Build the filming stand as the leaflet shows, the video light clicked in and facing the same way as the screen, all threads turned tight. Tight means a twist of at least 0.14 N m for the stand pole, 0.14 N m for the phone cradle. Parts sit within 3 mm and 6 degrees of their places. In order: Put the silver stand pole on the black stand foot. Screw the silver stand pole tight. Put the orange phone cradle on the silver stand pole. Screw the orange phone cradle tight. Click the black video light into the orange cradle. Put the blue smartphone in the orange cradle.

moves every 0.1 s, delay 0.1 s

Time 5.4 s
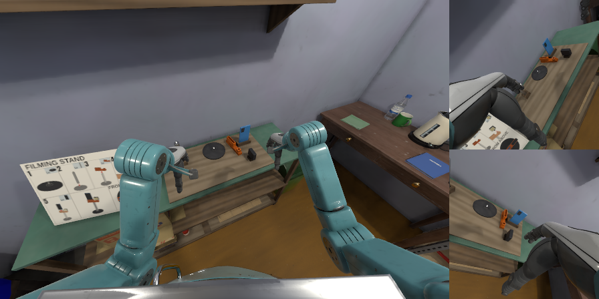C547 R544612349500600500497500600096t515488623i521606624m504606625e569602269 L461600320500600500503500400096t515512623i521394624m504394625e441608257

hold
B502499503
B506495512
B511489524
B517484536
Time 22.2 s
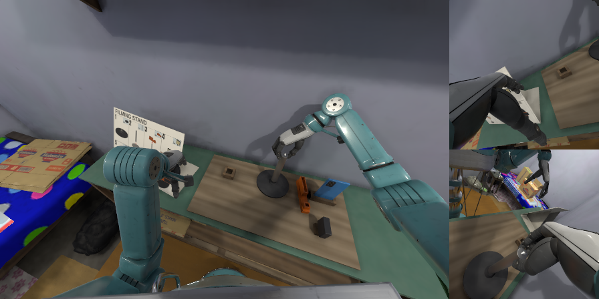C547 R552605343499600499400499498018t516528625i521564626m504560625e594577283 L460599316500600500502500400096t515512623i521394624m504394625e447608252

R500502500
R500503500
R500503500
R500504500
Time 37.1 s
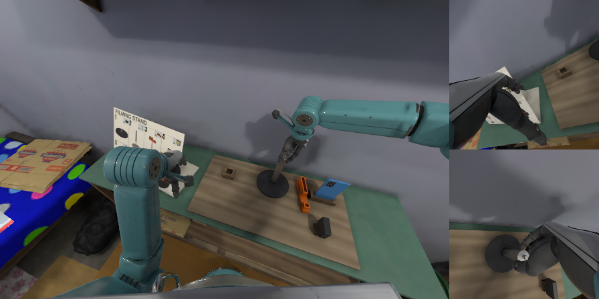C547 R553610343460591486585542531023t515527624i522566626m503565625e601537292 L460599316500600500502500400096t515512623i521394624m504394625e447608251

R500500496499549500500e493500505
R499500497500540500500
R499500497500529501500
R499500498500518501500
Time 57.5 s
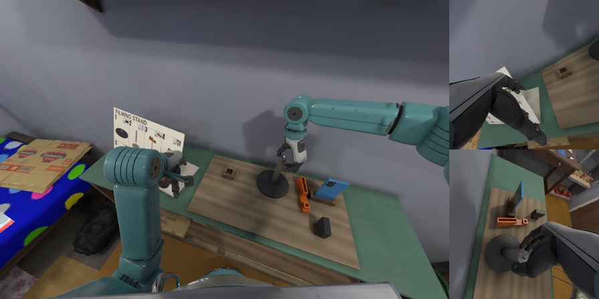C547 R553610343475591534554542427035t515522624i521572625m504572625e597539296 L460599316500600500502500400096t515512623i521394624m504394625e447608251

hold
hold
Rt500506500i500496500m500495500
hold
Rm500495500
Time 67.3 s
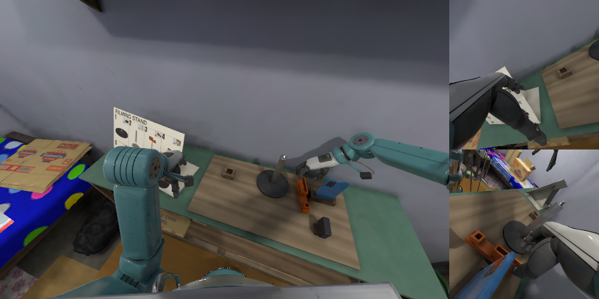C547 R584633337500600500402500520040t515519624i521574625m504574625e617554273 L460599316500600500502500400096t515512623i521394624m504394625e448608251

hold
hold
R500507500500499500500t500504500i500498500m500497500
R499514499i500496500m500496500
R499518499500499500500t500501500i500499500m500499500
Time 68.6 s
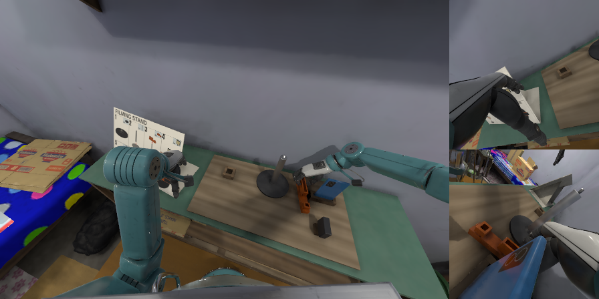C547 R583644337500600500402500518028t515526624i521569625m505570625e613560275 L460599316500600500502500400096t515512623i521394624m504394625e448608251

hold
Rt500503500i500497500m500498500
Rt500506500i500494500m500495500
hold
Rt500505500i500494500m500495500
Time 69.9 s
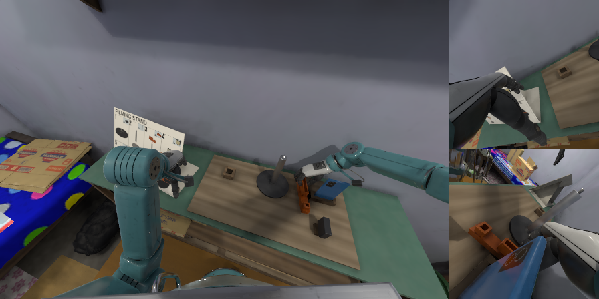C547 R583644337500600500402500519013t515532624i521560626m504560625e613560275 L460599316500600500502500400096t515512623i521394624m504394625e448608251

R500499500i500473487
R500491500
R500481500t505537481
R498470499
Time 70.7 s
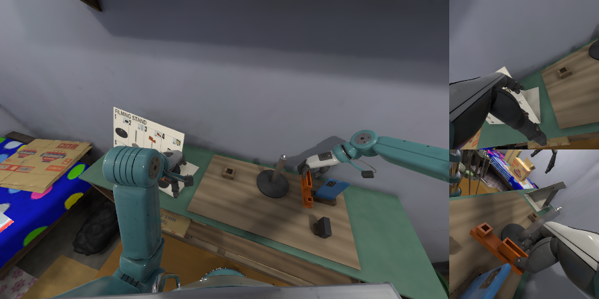C547 R579623334501600501403501523012t515533624i520560626m504560625e621546268 L459599316500600500502500400096t515512623i521394624m504394625e448608252

R463441493499512501500
R465443508499513501500
R471445525499513500500
R478454533499511500500
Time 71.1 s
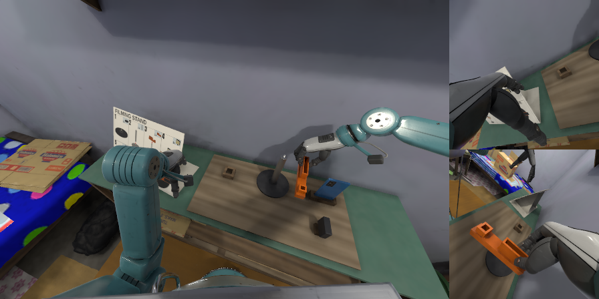C547 R565598335500600501408500539011t515533624i520560626m504560625e622538268 L460598316500600500502500400096t515512623i521394624m504394625e448608252

R485465536500509501500
R490478531500507501500
R492490525500505501500
R495500516500503500500t504537481
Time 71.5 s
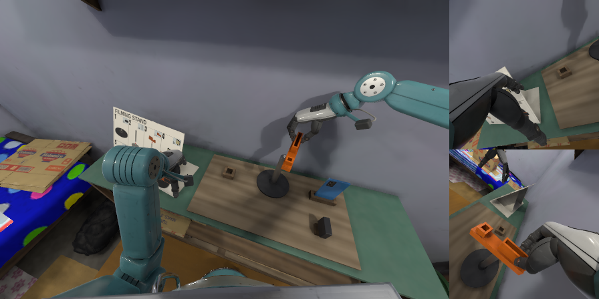C547 R559585349500600500414500550011t515533624i520560626m504560625e615535278 L460598316500600500502500400096t515512623i521394624m504394625e448608252

R498506507500502500500
R499506502
R500504501
R500502500
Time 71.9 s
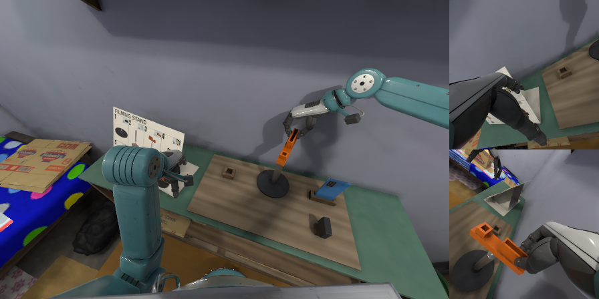C547 R558586352500600500415500552011t515533624i520560625m504560625e614536280 L459598316500600500502500400096t515512623i521394624m504394625e448608252

hold
hold
hold
R501501500499500501500
R501502499499500502500
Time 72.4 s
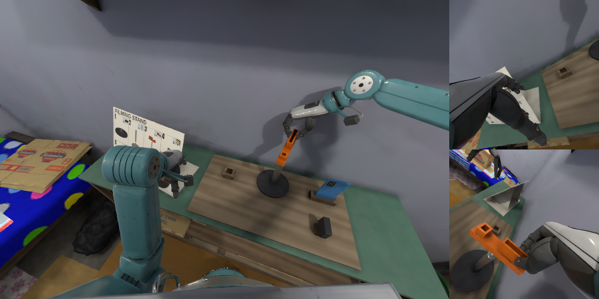C547 R558587352500600500415500552011t515533624i520560625m504560625e614536280 L460598316500600500502500400096t515512623i521394624m504394625e448608252

R501502499498500502500
R501502499498500502500
R500503500e499498501
R500504500t503537481
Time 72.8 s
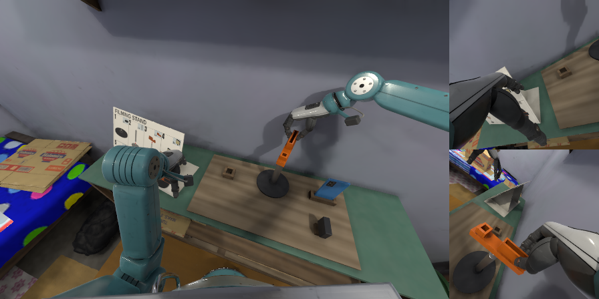C547 R558588352497600497415499552011t515533624i520560625m504560625e614537279 L460598316500600500502500400096t515512623i521394624m504394625e448608252

R500504500
R500506499
R500505500
R500505500
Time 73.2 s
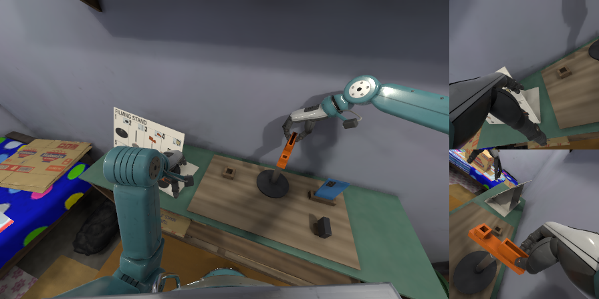C547 R558591352497600497415499552012t514533624i520560625m504561625e614538280 L460599316500600500502500400096t515512623i521394624m504394625e448608252

R500505500
R500505500
R500505500
R500505500
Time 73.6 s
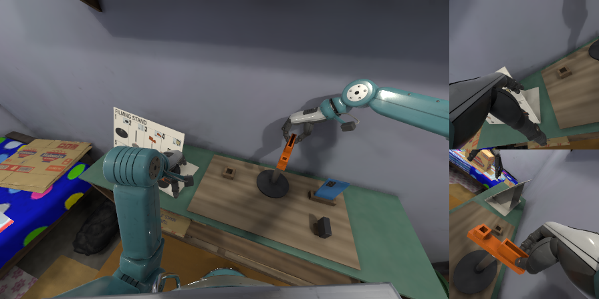C547 R558593352497600498415499553012t513533624i520560625m504561625e614538280 L460599316500600500502500400096t515512623i521394624m504394625e448608252

R500505499
R500505499
R500499500
R500499499t506536482m501486493
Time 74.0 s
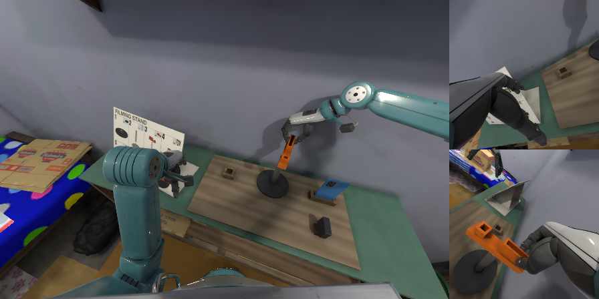C547 R558594352497600498415498553012t513534624i520560625m504561625e614539280 L460599316500600500502500400096t515512623i521394624m504394625e448608252

R500500499
hold
hold
hold
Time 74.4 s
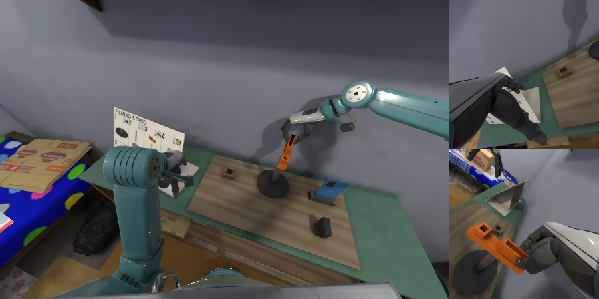C547 R558593352497600497415499553012t513533624i520560625m504561625e614539280 L460599316500600500502500400096t515512623i521394624m504394625e448608252

R500500499
R500498499
R499497499501500500500
R498496499503500499500
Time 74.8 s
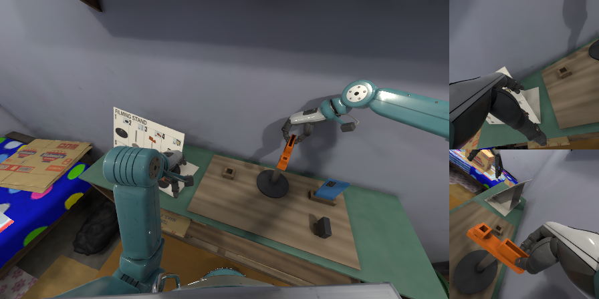C547 R558592351497600498415499553012t513533624i520560625m504561625e614538279 L460599316500600500502500400096t515512623i521394624m504394625e448608252

R498496500505500498500
R498497500505500498500
R498498499504500499500
R498500499
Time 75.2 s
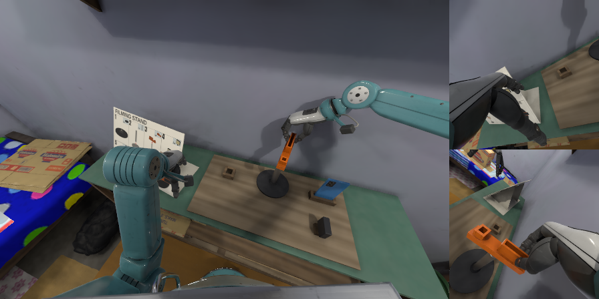C547 R557591351499600504415497552012t513533624i520560625m504561625e616538278 L460599316500600500502500400096t515512623i521394624m504394625e448608252

R500502500
R500504500
R500504500
R500504500
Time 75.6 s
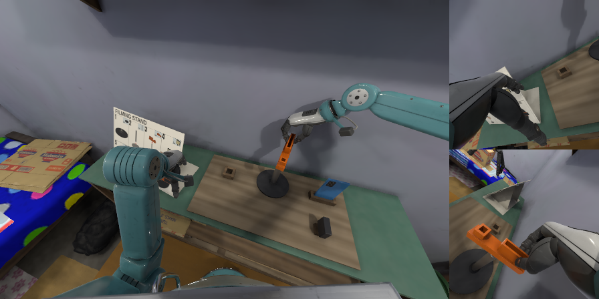C547 R557593351499600505415497552012t513533624i520560625m504561625e616538278 L460599316500600500502500400096t515512623i521394624m504394625e448608252

R500504500t507536482
R500504500
R500503500500500499500
hold
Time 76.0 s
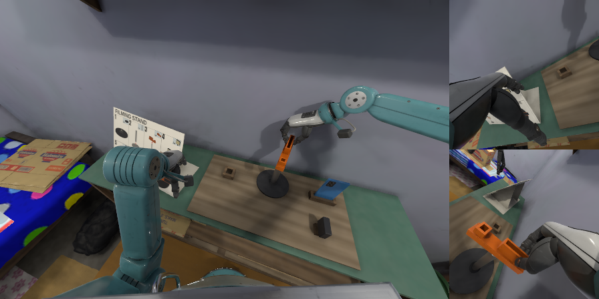C547 R557594352500600505415497553012t514533624i520560625m504561625e615539278 L459599316500600500502500400096t515512623i521394624m504394625e448608251

hold
R502501497500510500500
R505501494500521500500
R507501491500530500500
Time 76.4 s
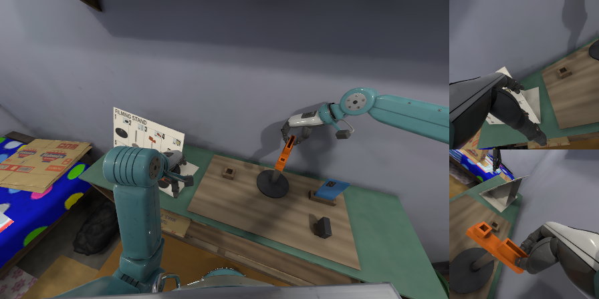C547 R559594351501600505423498564012t514533624i520560625m504561625e617538275 L460599316500600500502500400096t515512623i521394624m504394625e448608251

R507501489500535500500
R500500500500500500500
hold
hold
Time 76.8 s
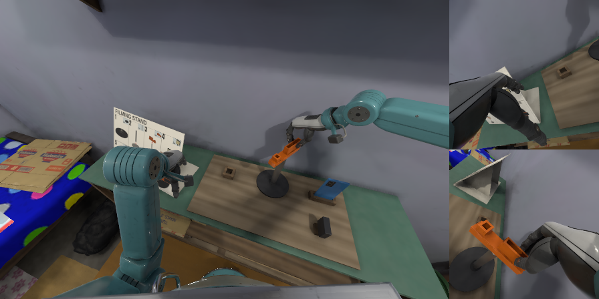C547 R560594350501600504432498573012t514533624i520560625m504560625e618537274 L459599316500600500502500400096t515512623i521394624m504394625e448608252

hold
hold
hold
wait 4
L497500508e492499507
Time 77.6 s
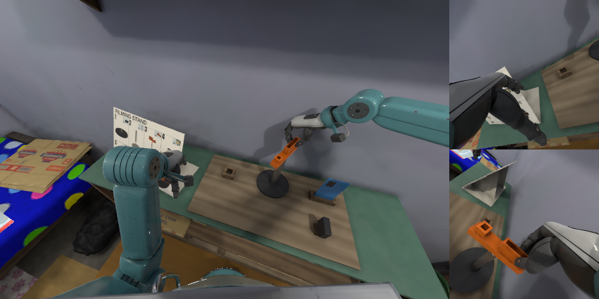C547 R560594350501600504431498573012t514533624i520560625m504560625e618537274 L459599316500600500502500400096t515512623i521394624m504394625e448608252

L493500517e483497516
R499500500 L487499528e474494524
L481498533500501500500e466491527
L468491526500504500500e453488525
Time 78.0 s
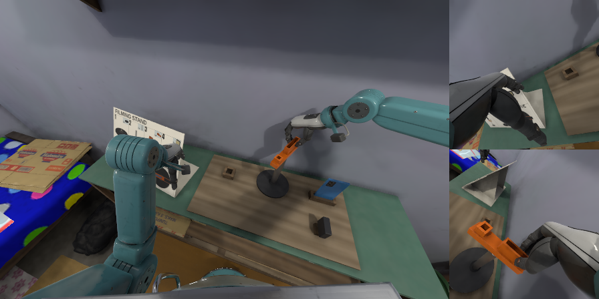C547 R559594350501600504431498573012t514533624i520560625m504560625e618537274 L455598326500600500502500400096t515512623i521394624m504394625e437606261

L454484514501507499500e441486519
L446479504501508499500e441485511
L445478497500509500500e440482503
L447479489500511500500e436479492
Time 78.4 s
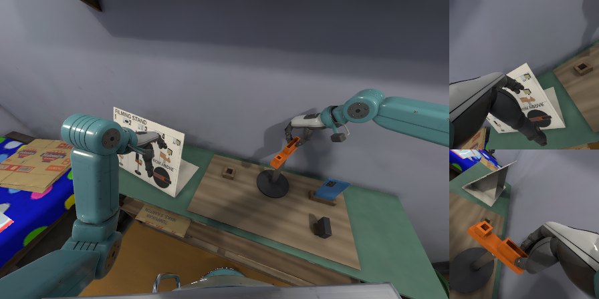C547 R560594350501600504431498573012t514533624i520560625m504560625e618537274 L434591329500600500490500400096t515512623i521394624m504394625e413599266

L447481482500511500500e434477481
L449483474500512499500e433474468
L452485469500513499500e435470456
L455487465500513500500e442466446
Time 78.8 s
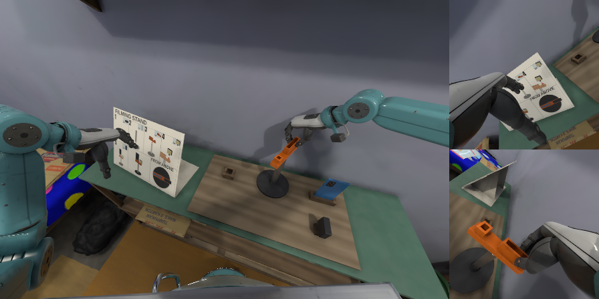C547 R560594350501600504431498573012t514533624i520560625m504560625e618537274 L412583319500600501473501404096t515512623i521394624m504394625e385588253

L457488464499513500500e455467444
L464489468499511499500e473476456
L471492475499509499500e485485468
L479495482499507500500e493492480
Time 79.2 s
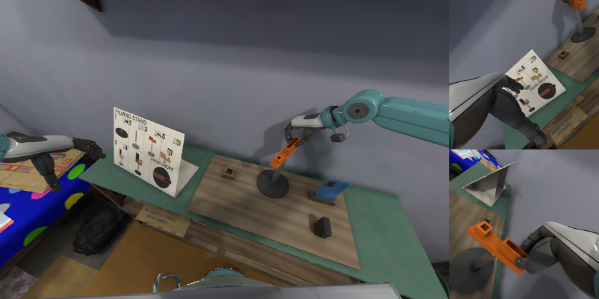C547 R560594350501600504431498573012t514533624i520560625m504560625e618537274 L397578306500600501458501409096t515512623i521394624m504394625e371578234

L485496488499505500500e497497489
L491498493e498498494
L495499496500501500500e497496494
hold
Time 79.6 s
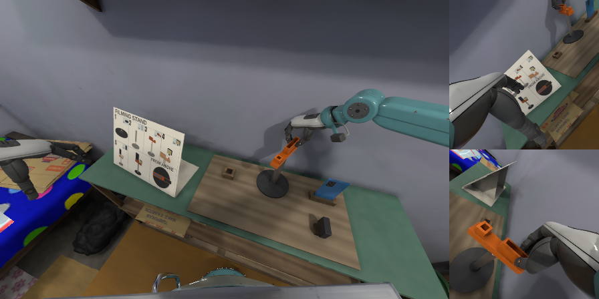C547 R560594350501600504431498573012t514533624i520560625m504560625e618537274 L392577303500600500453501412096t515512623i521394624m504394625e370576230

L499500499
hold
hold
R501500497500508500500
R503500495500518500500
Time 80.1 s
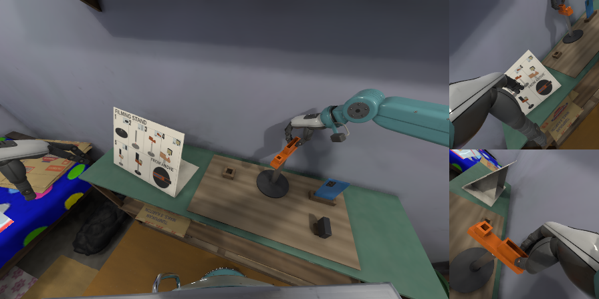C547 R560594350501600504435498576012t514533624i520560625m504560625e619537273 L392577302500600500453500412096t515512623i521394624m504394625e370576230

R505500491500528500500
R505500488500535500500
R503500486500540500500
R501500485500542500500
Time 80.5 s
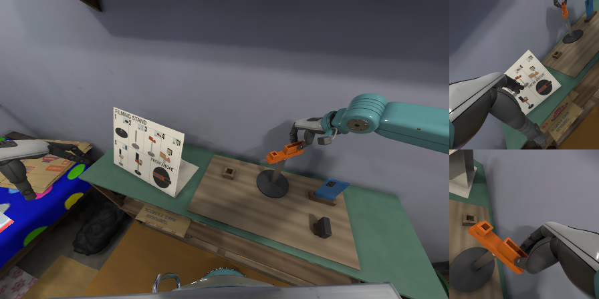C547 R562594345503600503477498597012t514533624i520560625m504560625e620537271 L392577302500600500453500412096t515512623i521394624m504394625e370576230

R499500486500541500500
R498500488500537499500
R497500490500528499500e486498519
R497500493500520499500
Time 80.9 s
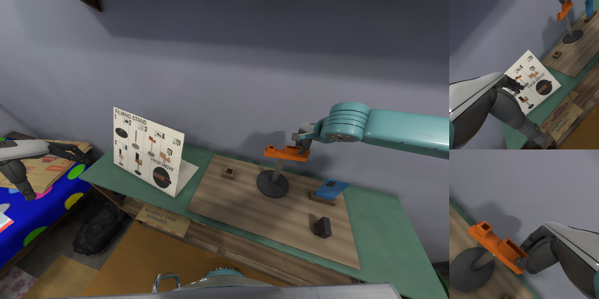C547 R562594340504600501528498596012t514533624i520560625m504560625e616538278 L392577302500600500453500412096t515512623i521394624m504394625e370576230

R498500496500511500500
hold
hold
hold
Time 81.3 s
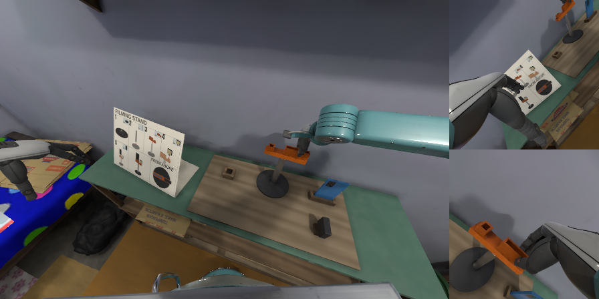C547 R562594339504600500537498593012t514533624i520560625m504560625e614538280 L392577303500600500453500412096t515512623i521394624m504394625e370576230

R499500500500500499500t502520493i500486495m500493497
Rt499500500i500499500m500499500
Rt500499500i500501500m500501500
Rt500499500i500501500m500502500
Rt501499499i500502499m500502499
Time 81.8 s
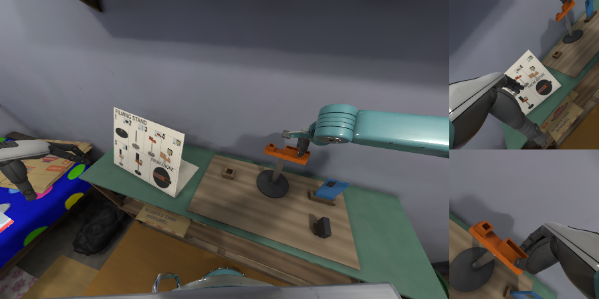C547 R562594339505600500537498593016t514531624i520562626m503562625e614538280 L392577303500600500453500412096t515512623i521394624m504394625e370576230

Rt501498500i500502500m500503500
Rt501494500i500506500m500506500
Rt501495500i501505500m501504500
Rt500497500i501503500
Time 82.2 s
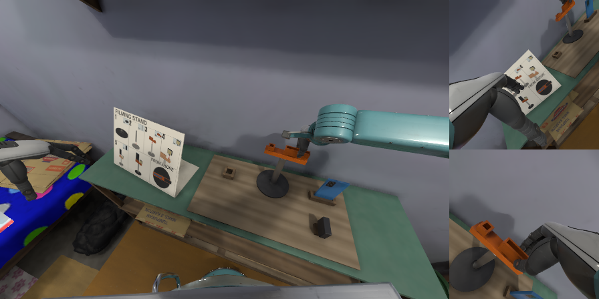C547 R562594339505600500537498593023t515527624i520566626m503566625e614538280 L392577303500600500453500412096t515512623i521394624m504394625e370576230

hold
R500496501
R500490500t500501500
R500485501500496500500
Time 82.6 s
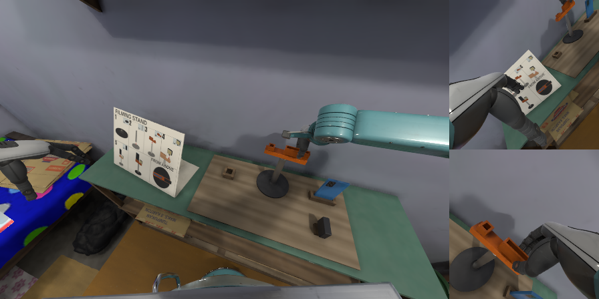C547 R562593339505600501537498593027t515526624i521567626m504567625e614537280 L392577303500600500453500412096t515512623i521394624m504394625e370576230

R501482503500490501500
R501485507500481501500
R502492510500472501500
R502498512499466501500
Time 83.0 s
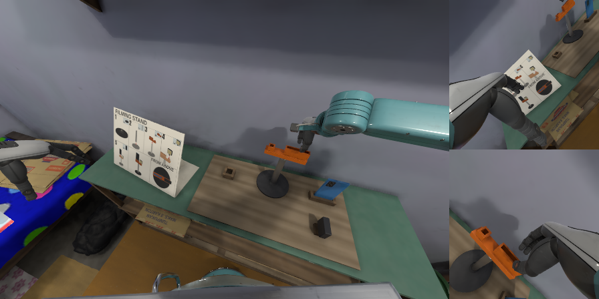C547 R562587341504600501518498598026t515526624i521567626m504567625e618535275 L392577303500600500453500412096t515512623i521394624m504394625e370576230

R502500513499464502500
R502500513499464502500
R502500513499464501500e502498497
R501500512500468501500e499498502
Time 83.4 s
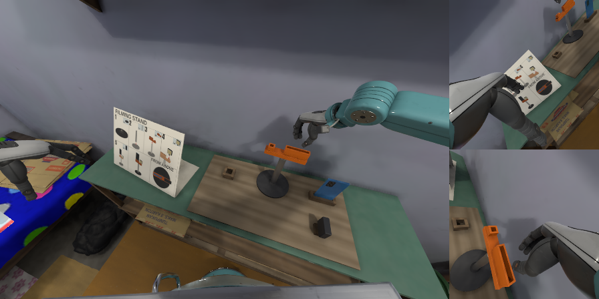C547 R562587347501600500466500594026t515526624i521567626m504567625e620536271 L392577303500600500453500412096t515512623i521394624m504394625e370576230

R501501510500474501500
R501504507500481501500 L500500500
R501507504500489500500
R501507502500495500500
